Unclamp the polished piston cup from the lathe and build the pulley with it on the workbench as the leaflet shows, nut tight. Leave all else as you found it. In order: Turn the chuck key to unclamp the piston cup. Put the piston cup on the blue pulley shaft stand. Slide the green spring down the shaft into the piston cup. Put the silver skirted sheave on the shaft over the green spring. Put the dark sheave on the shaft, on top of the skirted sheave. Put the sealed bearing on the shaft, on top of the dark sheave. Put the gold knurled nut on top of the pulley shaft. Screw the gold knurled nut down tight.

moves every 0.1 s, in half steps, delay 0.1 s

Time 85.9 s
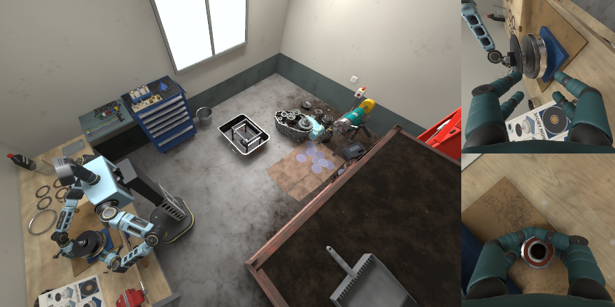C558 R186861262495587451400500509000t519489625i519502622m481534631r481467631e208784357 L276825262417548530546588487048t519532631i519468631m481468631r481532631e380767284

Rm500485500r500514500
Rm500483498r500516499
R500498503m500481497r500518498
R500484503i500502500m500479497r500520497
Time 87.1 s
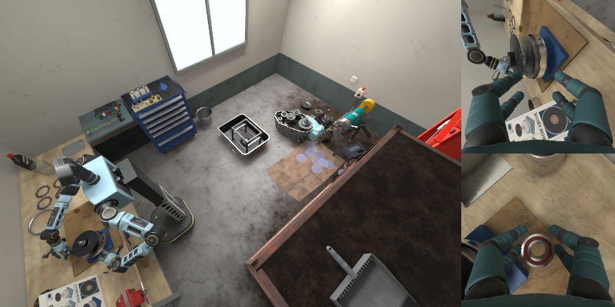C558 R186837262495587450400500509033t519475631i519525631m481533633r481466633e195777365 L276825262417548530546588487048t519532631i519468631m481468631r481532631e380767284

R514348508m500466489r500535489e464444510
R534358515m500465488r500536488e470452512
R557372525m500463487r500537487e476460511
R586400536m500462486r500539486e480472515
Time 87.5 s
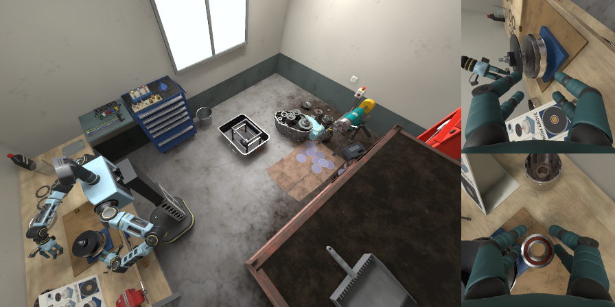C558 R189814263495587450400500509033t519475631i519525631m481533633r481466633e190769367 L276825261417548530546588487048t519532631i519468631m481468631r481532631e380767284

R610430548m500461485r500540485
R627462553500498500500m500460484r500541484
R633484556m500459483r500542483
R625498552m500458482r500543482
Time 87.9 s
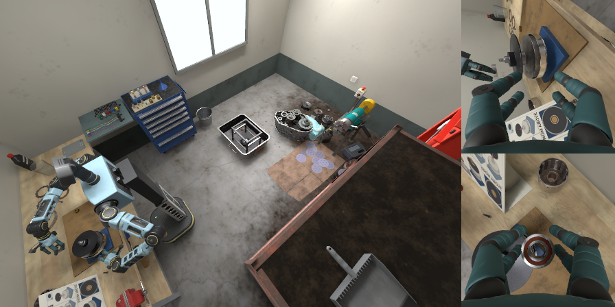C558 R205804269495586450400499509033t519475631i519525631m481533632r481466633e188768370 L276825262417548530546588487048t519532631i519468631m481468631r481532631e380767284

R613502548m500457482r500544482
R589502539r500545481e508510493
R567502528m500456481r500546481
R539500519m500455481r500546480
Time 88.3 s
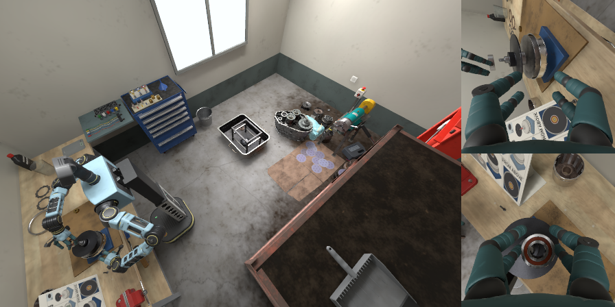C558 R222804276495586450400499509033t519475631i519525631m481533632r481467633e189771370 L276825262417548530546588487048t519532631i519468631m481468631r481532631e380767284

hold
R508498506
hold
hold
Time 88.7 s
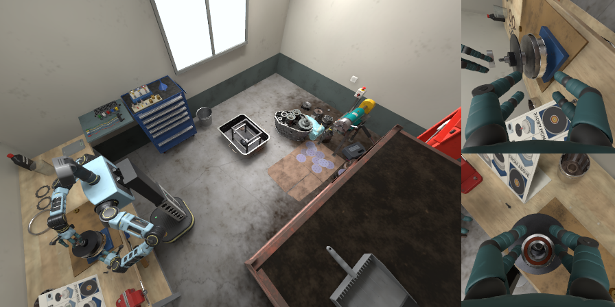C558 R226804277495587450400500509033t519475631i519525631m481533632r481467633e190771369 L276825262417548530546588487048t519532631i519468631m481468631r481532631e380767284

hold
R501510498
R501522496
R501532496
R501534498
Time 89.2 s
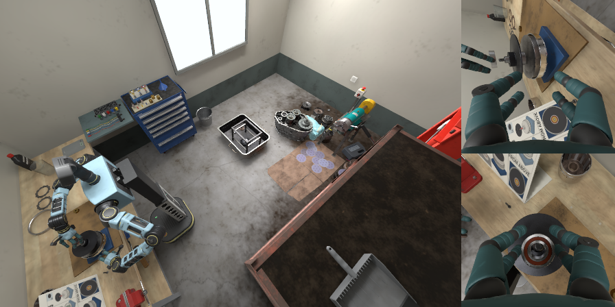C558 R226807276495587450400500509033t519475631i519525631m481533632r481467633e190772369 L276825262417548530546588487048t519532631i519468631m481468631r481532631e380767284

R502532501
R500526503
R500520503
R499518504t500492500i500508500m500461484r500540484
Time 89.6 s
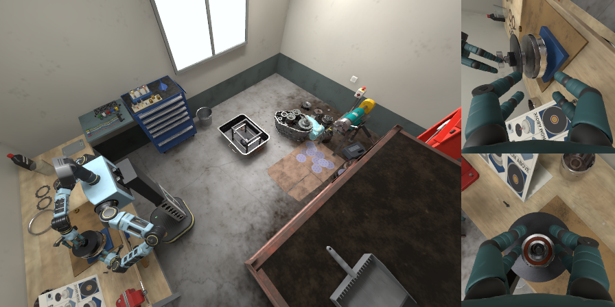C558 R226812276495587450400500509033t519475631i519525631m481533632r481467633e191774370 L276825262417548530546588487048t519532631i519468631m481468631r481532631e380767284

R501516506501500498500t500488500i500511500m500465486r500536486
R500516503t500490500i500510500m500466487r500535487
R502516504m500466487r500534487
R502514504m500466488r500532488
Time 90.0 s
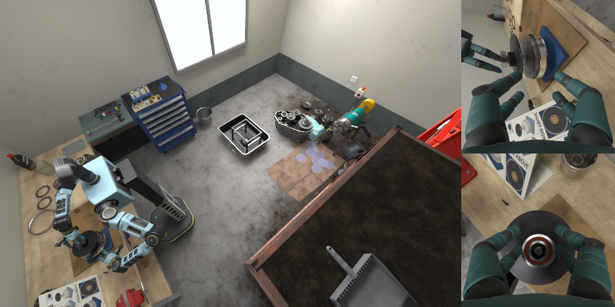C558 R226815276496587451400500509054t519464631i519535631m481534632r481467632e192776370 L276825261417548530546588487048t519532631i519468631m481468631r481532631e380767284

R502508504m500467488
Rr500531488
Rm500468489r500530489
hold
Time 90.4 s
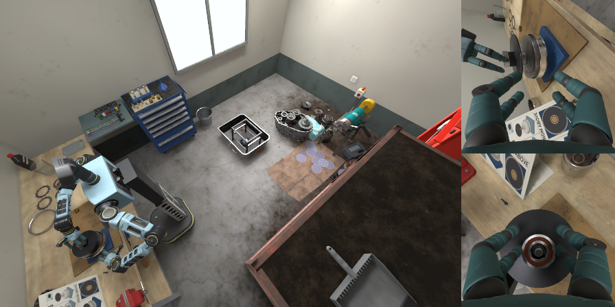C558 R226816276496587451400500509055t519464631i519536631m481534631r481467631e192776370 L276825261417548530546588487048t519532631i519468631m481468631r481532631e380767284

Rr500529490
Rm500469489
Rt500495500i500505500m500473492r500524493
Rt500492500i500509500m500478494r500519495
Rm500479495r500517496
Ri500505500m500481495r500515496
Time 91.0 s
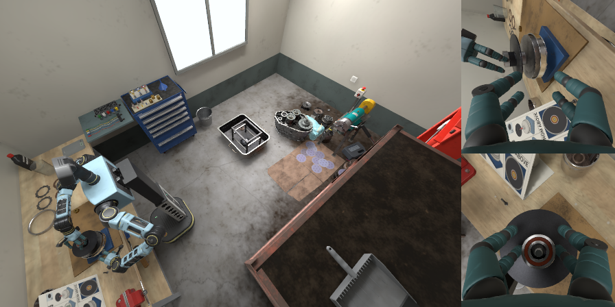C558 R226816276496587451400500509066t519458631i519541631m481534631r481467631e192776370 L276825261417548530546588487048t519532631i519468631m481468631r481532631e380767284

Rm500483496r500514497
Rm500484497r500512498
Rm500486497r500510498
Rm500488498r500508499
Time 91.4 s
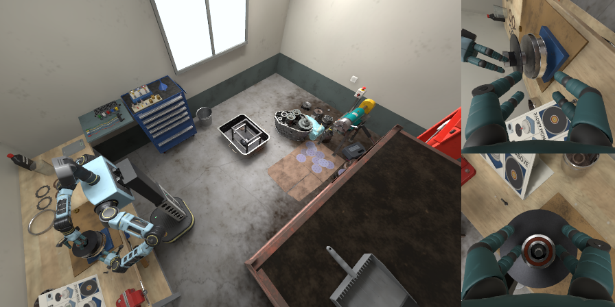C558 R226816276496587451400500509071t519456631i519544631m481535631r481466631e192776370 L276825261417548530546588487048t519532631i519468631m481468631r481532631e380767284

Rm500490498r500506499
Rm500491499r500504500
Rm500493499r500503500
Rm500495500r500501500
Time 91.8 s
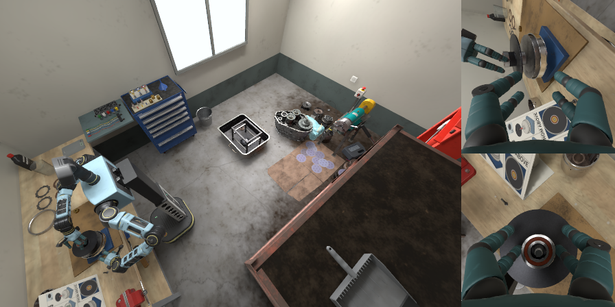C558 R226816276496587451400500509071t519456631i519544631m481535631r481465631e192776370 L276825261417548530546588487048t519532631i519468631m481468631r481532631e380767284

Rm500496500r500499500
Rm500498500r500498500
Rm500499500r500497500
Rm500501500r500495500
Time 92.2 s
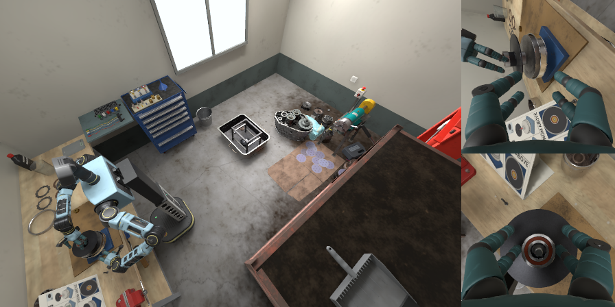C558 R226816276496587451400500508071t519456631i519544631m481536631r481463631e192776370 L276825262417548530546588487048t519532631i519468631m481468631r481532631e380767284

Rm500502500r500494500
R500500503m500504500r500494500
Rm500505500
Rm500506500
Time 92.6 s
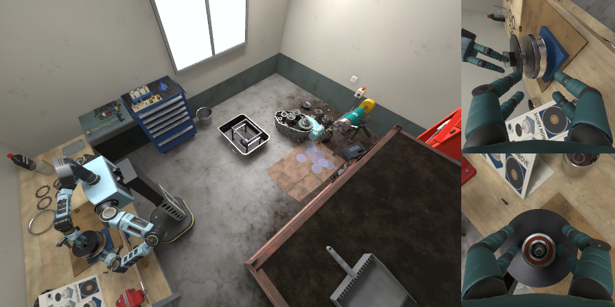C558 R226816276496587451400500509071t519456631i519544631m481539631r481457631e192776370 L276825262417548530546588487048t519532631i519468631m481468631r481532631e380767284

R499496504t500495500i500505500m500509500r500494500
R499476504
R494454508502496501500e488474496
R470446527507482503500e473460514
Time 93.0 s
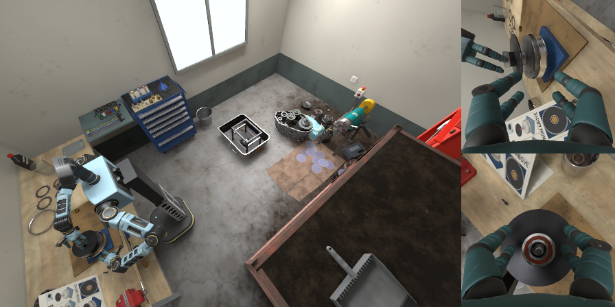C558 R226814276496587451400500508080t519452631i519548631m481547631r481452631e191775370 L276825262417548530546588487048t519532631i519468631m481468631r481532631e380767284

R443448552517466508500
R414466575524452512500
R397484589528446513500t500506500i500494500m500494500r500506500
R392512595527448511500t500512500i500488500m500488500r500512500
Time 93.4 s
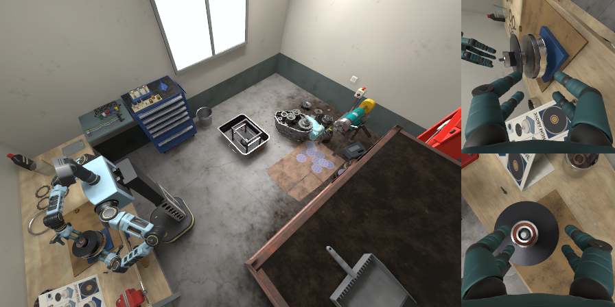C558 R215808285501592460401495487079t519453631i519548631m481547631r481452631e185768378 L276825262417548530546588487048t519532631i519468631m481468631r481532631e380767283

R392534595525454510500t500512500i500488500m500488500r500512500
R395554592522462508500t500512500i500488500m500488500r500512500
R397566592518468507500t500503500i500497500m500498500r500503500
R399572590516470505500t500508499i500488499m500488499r500512499e491500575
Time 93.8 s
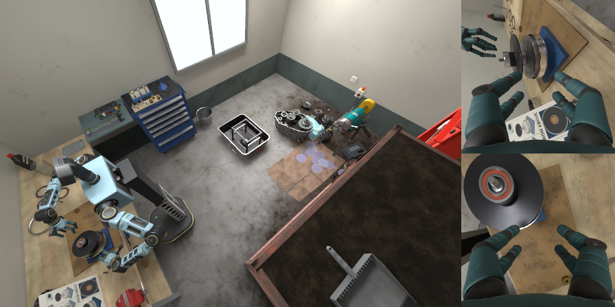C558 R199815300504596472407494464052t519466631i519535631m481534631r481465631e182767390 L276825262417548530546588487048t519532631i519468631m481468631r481532631e380767284

R399576590515472507500t500505500i500495500m500495500r500505500e493498569
R399576590515472507500t500504500i500495500r500504500e497496562
R400574589515474507500t500510498i500485497m500485497r500515497
R402574590517474508500t499500500i500499500m500499500r500501500
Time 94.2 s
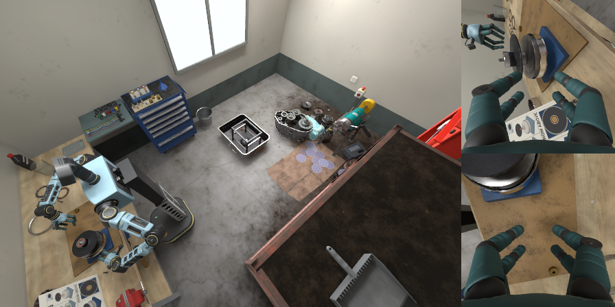C558 R183827314505598480414494450037t519473631i519527631m481527631r481473631e181767401 L276825262417548530546588487048t519532631i519468631m481468631r481532631e380767284

R402576590517472508500t500498500i500503500m500502500
R402576590517472508500t500495501r500494501
R401576587515472507500
R401574587515472507500
